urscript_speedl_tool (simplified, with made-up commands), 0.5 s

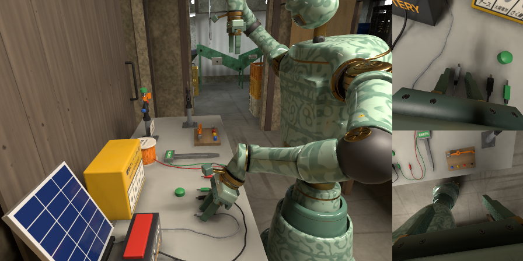R 165 67 1104, 0 100 0, -9 0 100, 110. L 5 483 563, -58 81 -3, -5 0 100, 34. Base. Camera 499, -1 37 93, 100 4 0

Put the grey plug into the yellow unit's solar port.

right: speedl(in_tool([0.000, 0.000, 0.000, 0.00, 0.00, 0.00]), a=5)
right: rq_move(0)
left: speedl(in_tool([0.007, 0.000, -0.007, 0.01, 0.00, -0.01]), a=5)
left: rq_move(255)
set_base([0.000, 0.000, 0.000])
